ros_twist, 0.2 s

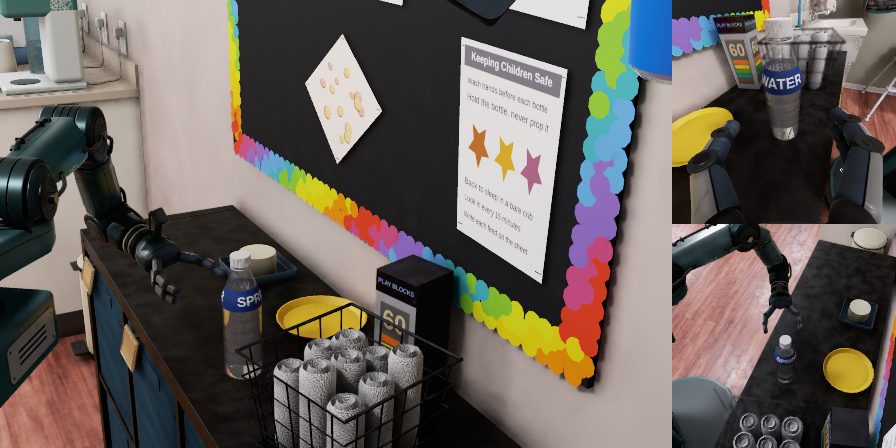R 453 -193 134, -48 -84 -26, -87 50 0, 92, tips 0 -53 122, 10 53 123, -10 53 123. Camera -707 -556 709, 93 10 -36, 12 -99 1

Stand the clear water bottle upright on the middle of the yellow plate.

twist: {linear: {x: -0.051, y: -0.086, z: -0.022}, angular: {x: 0.00, y: 0.00, z: 0.00}}
gripper: {position: 0.084}
thumb: {thumb_x: 0.000, thumb_y: -0.006, thumb_z: 0.000}
index: {index_x: 0.000, index_y: 0.000, index_z: 0.000}
middle: {middle_x: 0.000, middle_y: 0.000, middle_z: 0.000}
